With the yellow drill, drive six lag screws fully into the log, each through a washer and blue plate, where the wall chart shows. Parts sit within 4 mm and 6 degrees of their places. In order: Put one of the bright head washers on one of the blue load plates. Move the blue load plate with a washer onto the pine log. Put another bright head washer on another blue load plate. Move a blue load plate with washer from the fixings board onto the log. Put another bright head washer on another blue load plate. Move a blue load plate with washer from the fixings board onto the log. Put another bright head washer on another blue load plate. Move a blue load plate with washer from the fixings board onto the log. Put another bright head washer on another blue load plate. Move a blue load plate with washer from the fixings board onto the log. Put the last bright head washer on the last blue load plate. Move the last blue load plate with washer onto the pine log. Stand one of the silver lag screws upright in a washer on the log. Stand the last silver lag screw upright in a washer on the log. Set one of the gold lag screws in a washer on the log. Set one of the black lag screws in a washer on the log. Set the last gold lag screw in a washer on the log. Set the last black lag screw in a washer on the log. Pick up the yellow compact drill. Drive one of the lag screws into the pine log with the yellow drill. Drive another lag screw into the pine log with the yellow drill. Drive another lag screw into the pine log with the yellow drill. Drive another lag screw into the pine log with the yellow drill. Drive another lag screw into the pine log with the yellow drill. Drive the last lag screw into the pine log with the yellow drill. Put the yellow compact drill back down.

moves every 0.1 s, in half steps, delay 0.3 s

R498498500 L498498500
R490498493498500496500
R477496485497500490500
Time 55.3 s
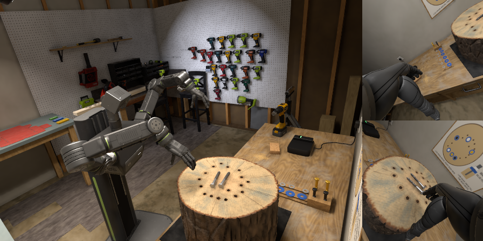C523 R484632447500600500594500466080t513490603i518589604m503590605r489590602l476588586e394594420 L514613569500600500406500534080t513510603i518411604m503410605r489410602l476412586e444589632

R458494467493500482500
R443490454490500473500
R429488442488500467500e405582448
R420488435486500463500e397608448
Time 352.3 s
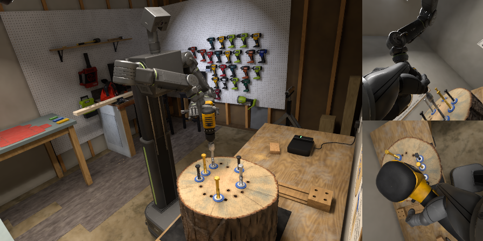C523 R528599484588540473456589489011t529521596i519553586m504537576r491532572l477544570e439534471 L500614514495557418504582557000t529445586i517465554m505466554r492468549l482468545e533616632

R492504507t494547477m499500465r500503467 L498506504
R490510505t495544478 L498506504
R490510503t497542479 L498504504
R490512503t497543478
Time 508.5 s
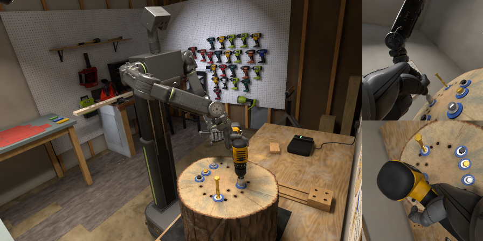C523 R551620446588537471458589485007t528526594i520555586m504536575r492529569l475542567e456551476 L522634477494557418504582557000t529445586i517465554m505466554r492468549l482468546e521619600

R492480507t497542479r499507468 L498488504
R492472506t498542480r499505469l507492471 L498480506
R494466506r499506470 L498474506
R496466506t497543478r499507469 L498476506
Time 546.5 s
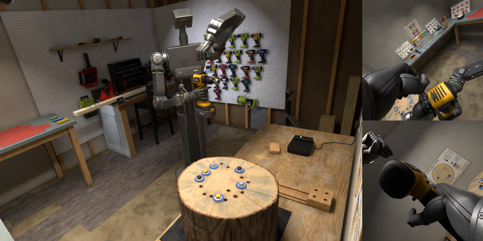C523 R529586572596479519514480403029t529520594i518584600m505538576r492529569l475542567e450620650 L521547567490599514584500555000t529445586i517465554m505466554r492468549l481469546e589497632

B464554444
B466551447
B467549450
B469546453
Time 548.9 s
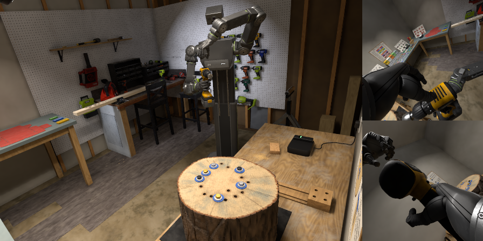C523 R540586608594478475470480407028t529520594i518584600m505538576r492529569l475542567e502621714 L530547608498598517599500512060t518498606i518422607m504428605r490441601l479454588e620496637

Lm500494500
Li500496499
L502504506t500497501i500499500m500504500r500503500l500501501
L502522506t500494502i500501501m500501500
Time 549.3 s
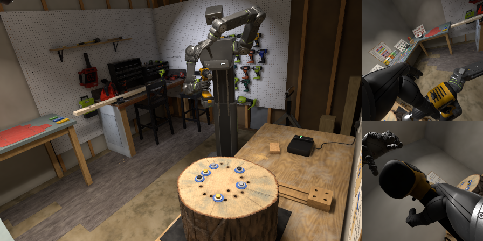C523 R540586608594478475470480407028t529520594i518584600m505538576r492529569l475542567e502621714 L530547608498598517599500512080t513510603i517415605m504411606r490411602l477415587e620496637

L502546506t499500500i501500500r500501500
L502570506t500497501i500501500m500501500r500501500
L502582506t500488502i500505501m500505500
L502576506500500498500t500499500i500499499m500502499l500499500
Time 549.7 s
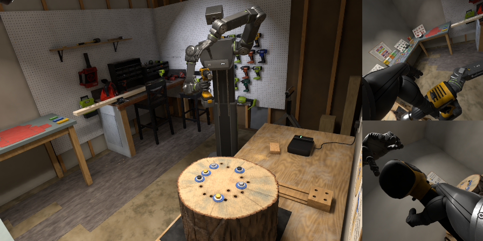C523 R540586608594478475470480407028t529520594i518584600m505538576r492529569l475542567e502621714 L530551608498598517599500512080t513507604i518416606m504412606r490413602l477415587e620497636

L502560506i500496499
L502544506m500499500
L502534506
L502528506
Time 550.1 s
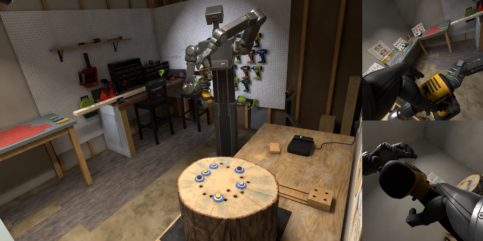C523 R540586608594478475470480407028t529520594i518584600m505538576r492529569l475542567e502621714 L530564608498598517599499512074t513504605i518419607m504415605r490414602l476414587e619501633

L502524506
hold
hold
hold
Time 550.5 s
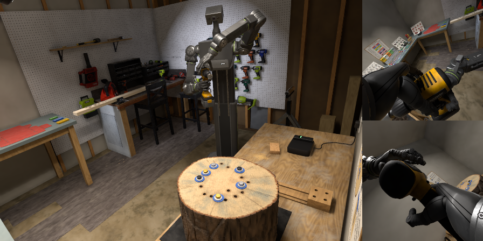C523 R540586608594478475470480407028t529520594i518584600m505538576r492529569l475542567e502621714 L530569608499598517599499512079t513506604i518415605m504415605r490414602l477415587e619503631

hold
L502498506t500495500i500502500m500504500r500504500l500503502
Lt500494500i500503500m500505500r500505500l500504502
Lt500494500i500503500r500505500
Lt500495500i500504500m500505500r500505500l500503501
Lt500494500i500504500m500505500r500505500l500503501
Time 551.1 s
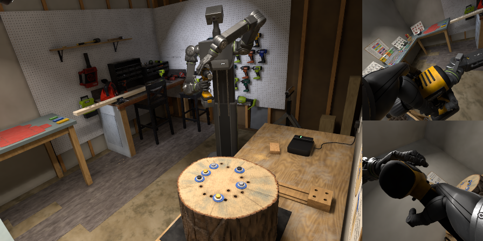C523 R540586608594478475470480407028t529520594i518584600m505538576r492529569l475542567e502621714 L530570608499598517599499512078t513506604i518415606m504415605r490414602l477415588e618503631

Lt500494500m500505500r500505500
Lt500494500i500503500m500505500r500505500l500505502
Lt500494500i500503500m500505500r500505500l500510502
Lt500495500i500503500m500505500r500505500
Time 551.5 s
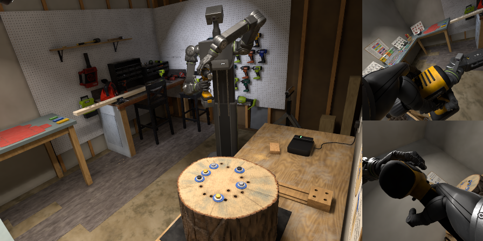C523 R540586608594478475470480407028t529520594i518584600m505538576r492529569l475542567e502621714 L530570608499598517599499512061t513496604i517422606m504423605r490423602l477421590e618503631

Lt500495500i500503500m500505500r500505500
Lt500501500i500503500m499500500r500505500l500504500
Lt500501500i500503500r500505500l500504500
Li500503500r500499500l500499500
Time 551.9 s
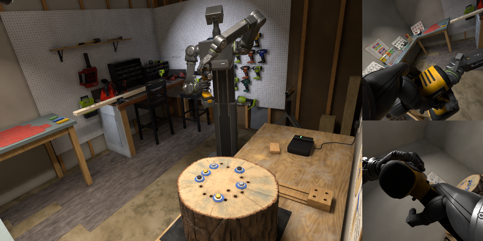C523 R540586608594479475470480407028t529520594i518584600m505538576r492529569l475542567e502621714 L530570608499598517599499512052t513492604i517426606m503428605r490430602l477432592e618503631

Li500503500r500499500
Li500503500
Lt500497500i500500499m500501500
Lt501483498i500507499m501505499r500502500
Lt502471495i500514499m501508499r500504500l500501500
Lt503466491i500518498m500510498r500505500
Lr500505500
Lt502466490i499521497m500513498r501506499l500502500
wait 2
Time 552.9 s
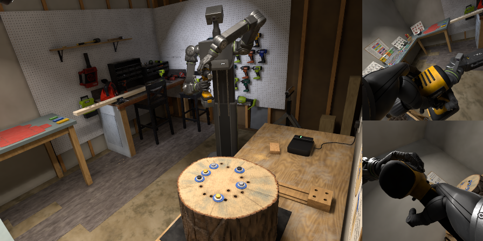C523 R540586608594478475470480407028t529520594i518584600m505538576r492529569l475542567e502621714 L530570608499598517599499512047t513489605i517429605m503429605r489431602l477431592e618503631

Ll500502500
Rt497545483i500502501m500496494r499504472l507492472
Rt494520500i501511497m499506508r500499499l507492487
Rt491487506i502513496r499504508l504501502
Rt490483505i504513495m499507508r499504508l504506505
Rt487480502i505512494m500508507r499506508l504506505
Rt487485501i503512493m500509506r499507508l504508504
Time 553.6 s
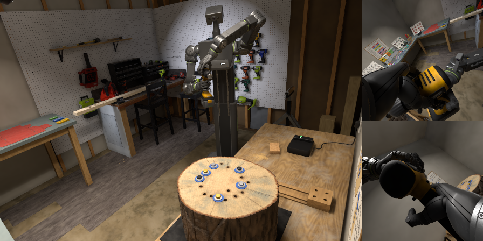C523 R540586609594479475470480407043t531514597i518595598m504544583r492530573l474543568e503621714 L530570608499598517599499512047t512489605i517429605m503429605r489431602l476431592e618503631

Rt487491501i500510493m501509506r500508508l503508504
Rt489494501i498503499m502510505r500509507l502508503
Rt489497500i498497504m503510505r501509507l501508503
Rt487499499i499496504m504511504r502510506l499509502
